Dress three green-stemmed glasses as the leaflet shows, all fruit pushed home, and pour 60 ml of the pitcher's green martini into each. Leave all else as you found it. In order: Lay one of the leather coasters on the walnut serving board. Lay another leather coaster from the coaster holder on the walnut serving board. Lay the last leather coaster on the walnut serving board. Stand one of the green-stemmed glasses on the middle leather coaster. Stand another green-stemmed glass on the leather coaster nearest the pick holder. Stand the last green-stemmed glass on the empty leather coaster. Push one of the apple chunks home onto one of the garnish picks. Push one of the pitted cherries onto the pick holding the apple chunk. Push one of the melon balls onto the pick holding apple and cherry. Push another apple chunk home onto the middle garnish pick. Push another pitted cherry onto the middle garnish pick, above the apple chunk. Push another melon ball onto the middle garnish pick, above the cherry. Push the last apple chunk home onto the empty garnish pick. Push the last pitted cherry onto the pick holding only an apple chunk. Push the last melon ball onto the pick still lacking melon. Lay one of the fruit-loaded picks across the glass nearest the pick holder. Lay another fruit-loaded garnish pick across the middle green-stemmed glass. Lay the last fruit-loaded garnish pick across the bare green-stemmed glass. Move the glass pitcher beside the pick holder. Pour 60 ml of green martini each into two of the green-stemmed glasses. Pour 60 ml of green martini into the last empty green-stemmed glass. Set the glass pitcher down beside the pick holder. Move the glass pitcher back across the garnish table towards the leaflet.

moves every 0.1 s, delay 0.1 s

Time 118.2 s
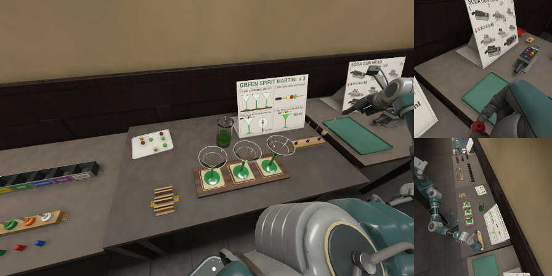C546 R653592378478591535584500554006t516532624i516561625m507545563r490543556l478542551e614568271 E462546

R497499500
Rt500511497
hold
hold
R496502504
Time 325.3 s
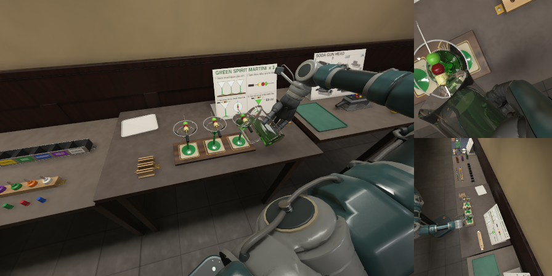C546 R559595358430551450533585541067t515509624i521591625m504592626r487592621l473588609e605531291 E462546

hold
hold
R500498499501500500500
R501499498504500502500
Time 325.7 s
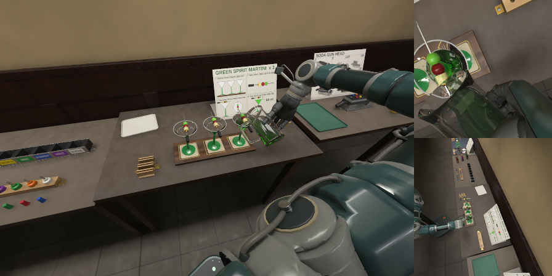C546 R559595358430551450533585541067t515509624i521591625m504592626r487592621l473588609e605531291 E462546

R501500497507500504500
R501499497506500503500
hold
hold
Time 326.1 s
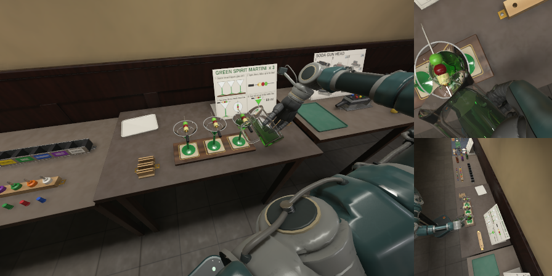C546 R559595358428552453529583547067t515509624i521591625m504592626r487592621l473588609e606530288 E462546

hold
hold
hold
hold
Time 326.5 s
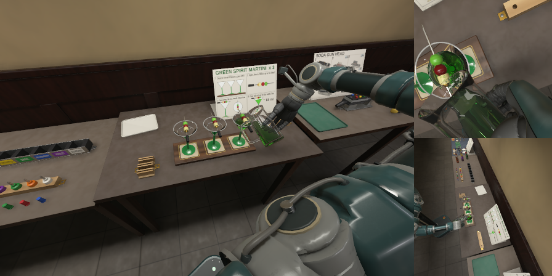C546 R560595358428552454529583548067t515509624i521591625m504592626r487592621l473588609e606530288 E462546

hold
hold
hold
hold
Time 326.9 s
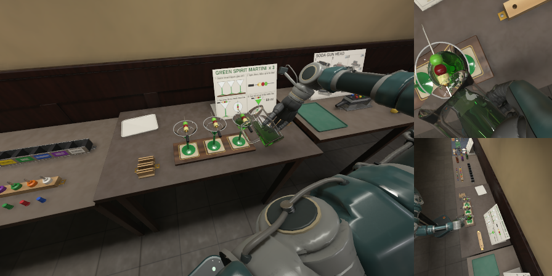C546 R560595358428552454530583548067t515509624i521591625m504592626r487592621l473588609e606530288 E462546

hold
hold
hold
hold
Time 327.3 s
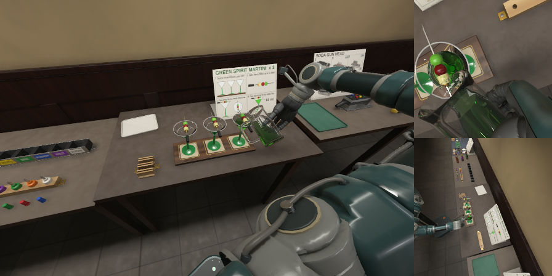C546 R560595358428552454530583548067t515509624i521591625m504592626r487592621l473588609e606530288 E462546

hold
hold
hold
R497487497503500502500
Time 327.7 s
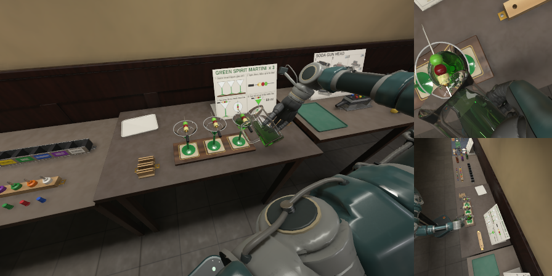C546 R560595358428552454530583548067t515509624i521591625m504592626r487592621l473588609e606530288 E462546

R492474495506500503500
R481463493506500503500
R469462490504500502500
R458472489503500501500
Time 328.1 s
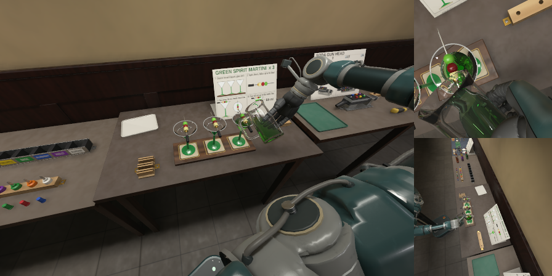C546 R556587357427553457527581553067t515509624i521591625m504592626r487592621l473588609e606527284 E462546

R452486488502500501500
R452503488502500501500
R456516489
R465524491499500501500
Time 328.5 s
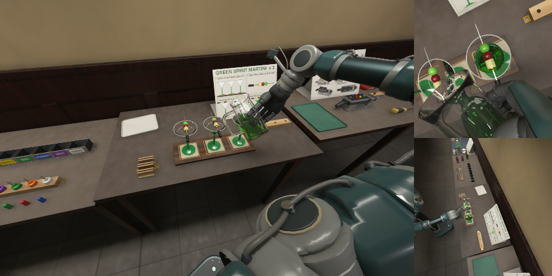C546 R538581353426554459526579556067t515509624i521591625m504592626r487592621l473588609e606525284 E462546

R476525493497500499500
R488519497494501497500
R496511499492501496500
R499504499494500498500
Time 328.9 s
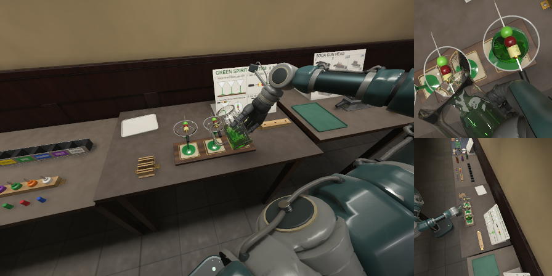C546 R527591350427553457528580553067t515509624i521591625m504592626r487592621l473588609e604529291 E462546

R500500499
R500498498499500500500
hold
hold
